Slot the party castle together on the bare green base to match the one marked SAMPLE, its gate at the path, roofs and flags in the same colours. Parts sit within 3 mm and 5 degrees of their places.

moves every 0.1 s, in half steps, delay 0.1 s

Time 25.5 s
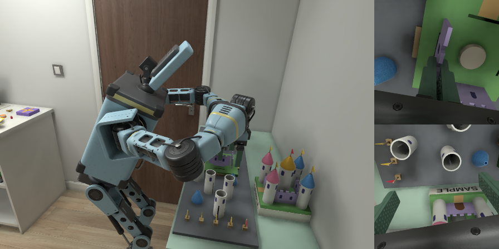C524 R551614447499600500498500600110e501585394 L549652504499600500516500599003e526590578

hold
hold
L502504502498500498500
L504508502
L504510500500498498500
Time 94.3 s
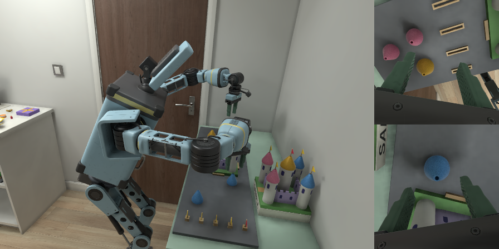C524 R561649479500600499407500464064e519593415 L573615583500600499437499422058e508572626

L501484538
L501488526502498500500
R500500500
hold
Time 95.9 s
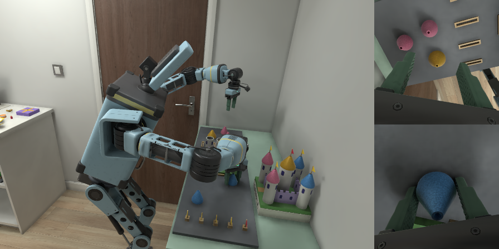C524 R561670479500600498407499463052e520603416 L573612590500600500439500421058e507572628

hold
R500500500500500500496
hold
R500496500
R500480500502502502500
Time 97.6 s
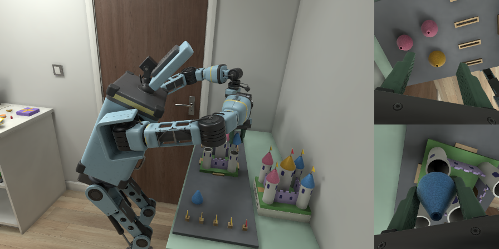C524 R566627507499600498407499464048e526581442 L573612591500600500439500421058e507572628

R516482605e496492616
R515506589e493504600
R512536568e493518576
R509552542
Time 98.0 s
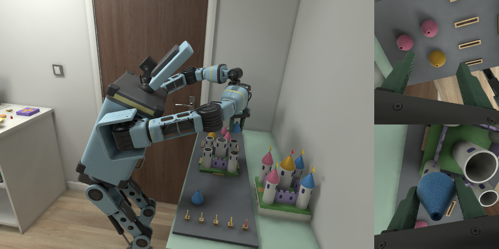C524 R570624531500600498407499464048e526581471 L573612591500600500439500421058e507571628

R505552520
R504540504
R500528500
R500514500
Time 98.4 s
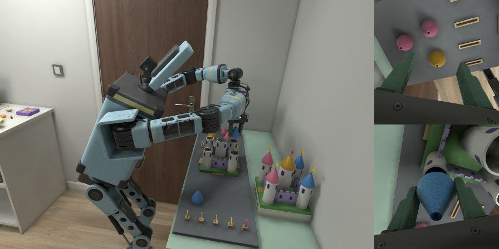C524 R571633535500600499407500464048e526585473 L573612590500600500439500421058e507572628

hold
hold
hold
R500502498
R500508498500498498500
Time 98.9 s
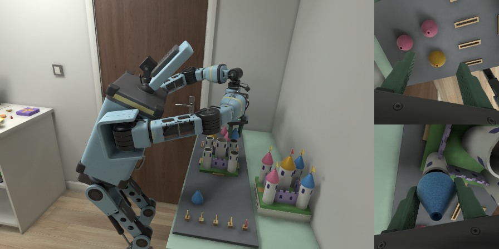C524 R571635535500600499407500464048e526586473 L573612590500600500439500421058e507572628

R502510500
R500510500
R500510500
R500510500
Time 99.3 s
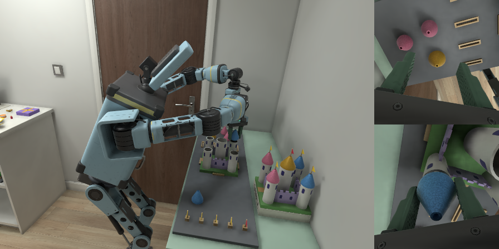C524 R571637535501600499407501463048e527587472 L573612590500600500439500421058e507572628

R500510500
R500510500
R500510500
R500510502
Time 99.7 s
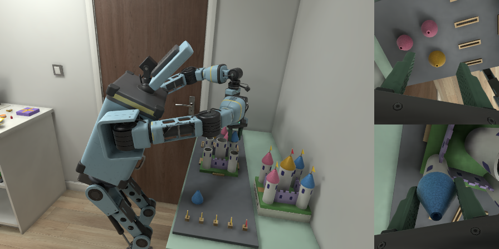C524 R571640535501600499407501463048e527589472 L573612590500600500439500421058e507572628

R500508502
R498508500
R498508500
R500504500
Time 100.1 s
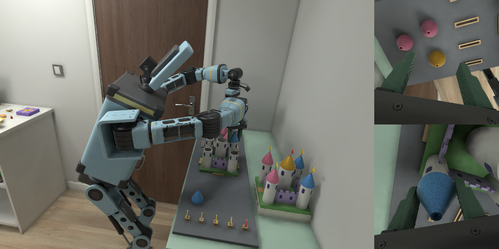C524 R571642535501600499407501463048e527590471 L573612590500600500439500421058e507572628

hold
hold
R500502500500500500516
hold
hold
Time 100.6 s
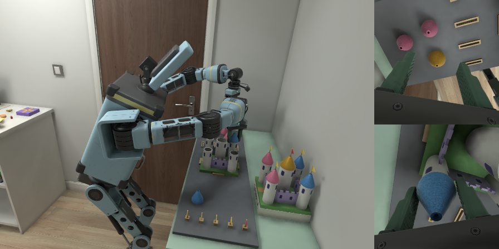C524 R571642535501600499407501463064e527590471 L573612590500600500439500421058e507572628

hold
R500488500
R500470500
R498444496e494464498
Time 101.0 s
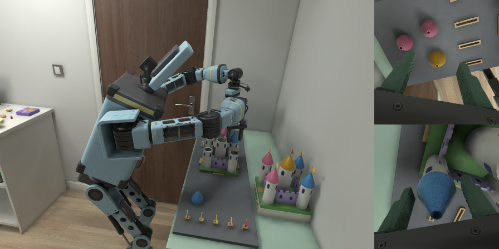C524 R571640535501600499407501463064e527590471 L573612590500600500439500421058e507572628

R492420488
R481420467
R462446439
R453478414e504484384
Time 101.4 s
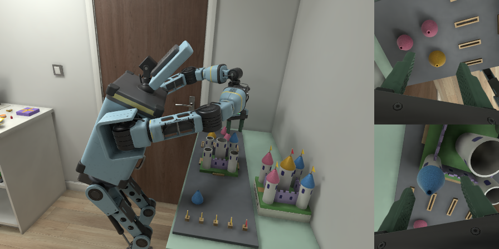C524 R566624528501600499407501463064e527580462 L573612591500600500439500421058e507572628

R449510406e500500380
R445528408e492512382
R445534408e486518389
R445534406e478516393
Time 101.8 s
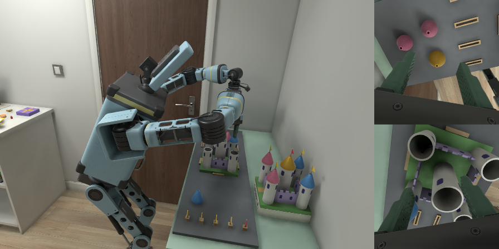C524 R554628507502600499407501463064e525581436 L573612590500600500439500421058e507572628

R445534406
R445538406
R445534406
R445536406
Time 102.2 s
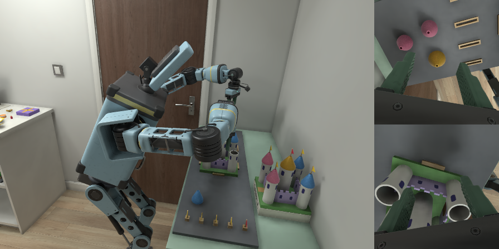C524 R544635489501600499407501463064e520584419 L573612590500600500439500421058e507572628

R445536406e441516412
R445536406
R447534408
R449534412
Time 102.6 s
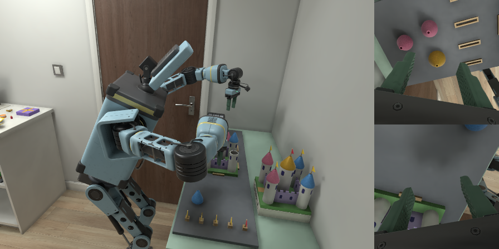C524 R530643466501600500407501463064e502591394 L573612590500600500439500421058e507572628

R453528420498498500500
R460524433
R468520445
R475516457
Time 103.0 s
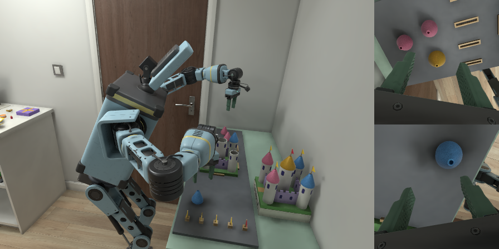C524 R522648452501600499407501462064e489594384 L573612590500600500439500421058e507572628

R483512469
R491506484
R496502494
hold
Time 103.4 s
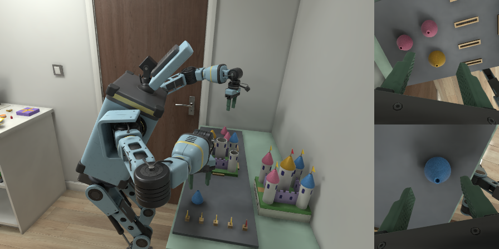C524 R518650446501600499407501462064e481596379 L573612590500600500439500421058e507572628

hold
R500518502500500502500
R500538502
R500550502500500502500
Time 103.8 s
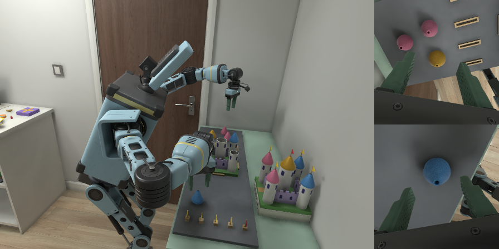C524 R518654446500600499408500462064e481598379 L573612590500600500439500421058e507572628

R500556500500500502496e504510500
R500556500
R500548500500500498496
R500538500
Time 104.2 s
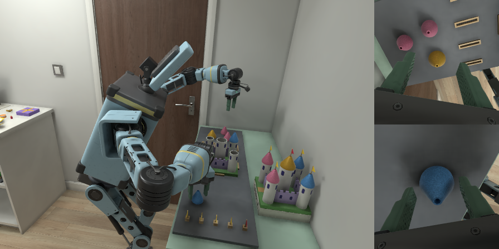C524 R518665447499600499408499462056e482600379 L573612590500600500439500421058e507572628

R500526500500498500496
R500514500
R500504500500500500496
hold
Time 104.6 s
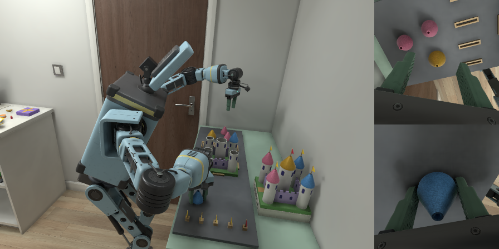C524 R518670447499600499408499461049e483602380 L573612590500600500439500421058e507572628

R500500500500500500496
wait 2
R500480502
R500456504500500498506
R508434510
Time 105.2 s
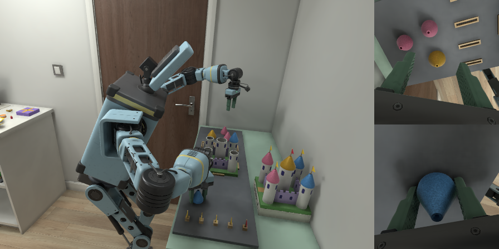C524 R518668447499600499408499461048e483602380 L573612590500600500439500421058e507572628

R517418521
R535420541
R548430558e572466547
R560446572e582466559
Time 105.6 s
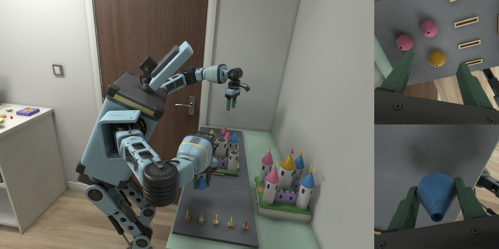C524 R524650453500600499408500461048e493594386 L573612590500600500439500421058e507572628

R565462578e584474571
R567472580e577480575
R567472582
R567470580
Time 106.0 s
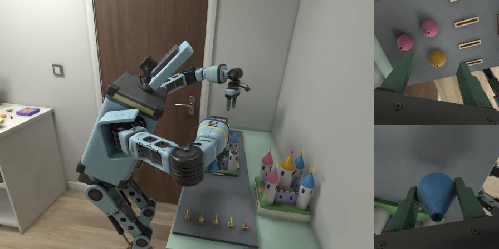C524 R536642468500600498408499461048e506590398 L573612590500600500439500421058e507572628

R567470580
R567472580
R565474578
R560476570e531484579
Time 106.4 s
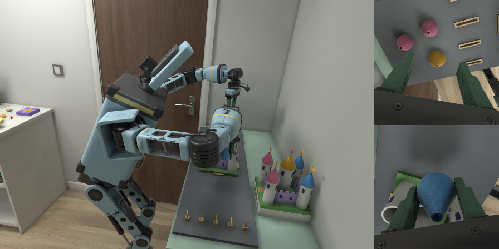C524 R551636486500600498408499462048e519587417 L573612590500600500439500421058e507572628

R552480562e524484573
R540492547e518492561
R531506533
R517518519
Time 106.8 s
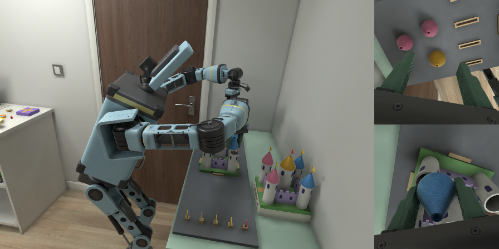C524 R563632501500600498408500462048e526584436 L573612591500600500439500421058e507572628

R508520506
R502512500
hold
hold
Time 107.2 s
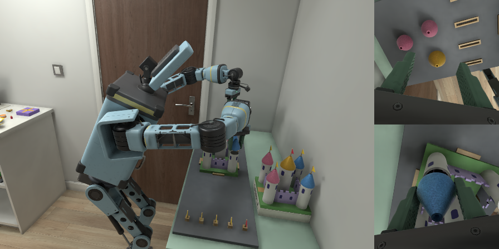C524 R565635502501600498408500461048e526586436 L573612590500600500439500421058e507572628

hold
R500502498
R500508498
R500510498
R500510500500498502500
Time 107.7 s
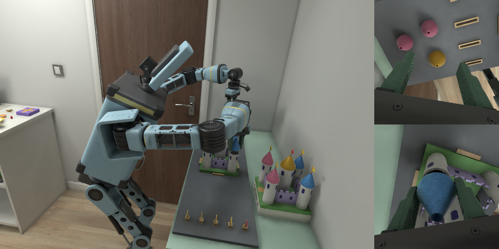C524 R565636502501600498408500461048e526586436 L573612590500600500439500421058e507572628

R500510500
R500512500
R500512500
R500510500
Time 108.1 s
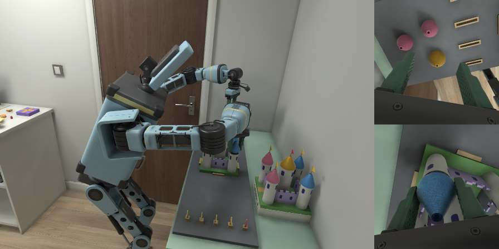C524 R565639502500600498408499461048e526588436 L573612590500600500439500421058e507572628

R500510500
R500510500
R500510500
R502510500
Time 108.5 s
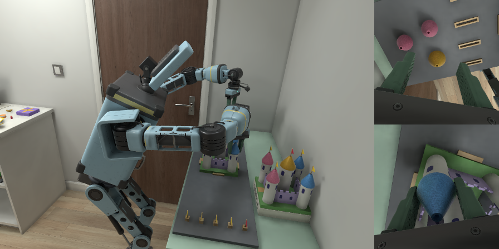C524 R565641502500600498408499461048e527589436 L573612590500600500439500421058e507572628

R502508500
hold
hold
R500502500502500500516 L502520504
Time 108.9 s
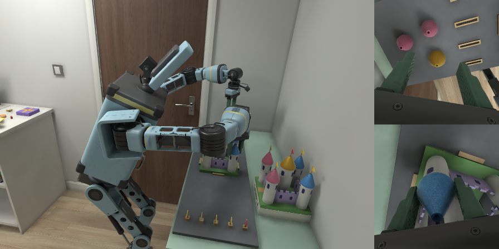C524 R565642502500600498408499461048e527590436 L573612590500600500439500421058e507572628

R500500500 L506544510500500500504
R500482500 L507572516498500500500
R500458500 L507590520
R496432490e492458494 L505594518
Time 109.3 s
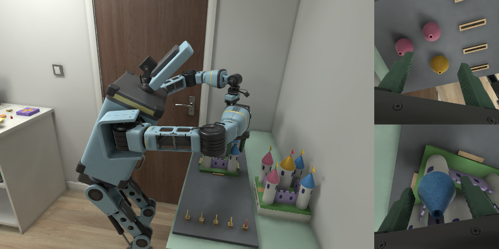C524 R565638502500600499408500461064e526588436 L574627594500600499439499421062e507579631

R491416476 L504588514
R484426445 L500574506e504528506
R477446417 L500560504e502520504
R471466399500500500500 L500542502e502514502
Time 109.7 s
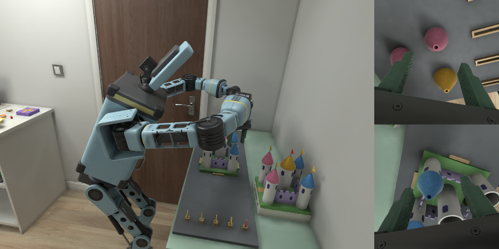C524 R563624494500600499408500461064e524581431 L575642596500600499439499421062e507584633

R470476395 L500528500
R470484395 L500516500
R469484397
R473484407500500500500
